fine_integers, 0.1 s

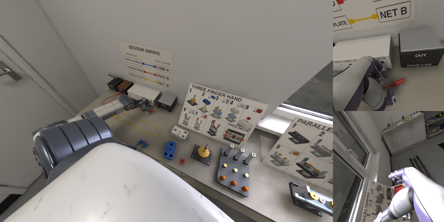R 430 -340 552, 86 -6 -50, -12 -99 -9, 96, tips 15 -12 123, 21 106 124, 4 106 125, -13 107 122, -28 104 102. L 448 488 46, 23 -33 -92, -83 -56 0, 14, tips 17 -27 106, 17 -67 107, 6 -43 74, -10 -40 66, -21 -39 60. Base. Head 39 51. Camera 110 48 685, 49 40 -77, 63 -78 0
43050,-34045,55233,-26923,2334,-15599,9600,1494,-1203,12306,2112,10565,12424,394,10633,12532,-1255,10669,12163,-2814,10436,10223,44835,48797,4605,25639,-13590,5377,1356,1737,-2671,10638,1725,-6714,10742,650,-4342,7375,-960,-4014,6583,-2134,-3932,5979,0,0,0,6766,8848

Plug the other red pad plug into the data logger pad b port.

43048,-34041,55234,-26917,2335,-15599,9600,1492,-1200,12307,2112,10562,12425,393,10631,12533,-1256,10666,12164,-2815,10434,10224,45033,48724,4299,25641,-13577,5374,1316,1744,-2652,10640,1702,-6697,10740,650,-4363,7328,-964,-4062,6569,-2099,-3937,5950,-3,0,1,6759,8847
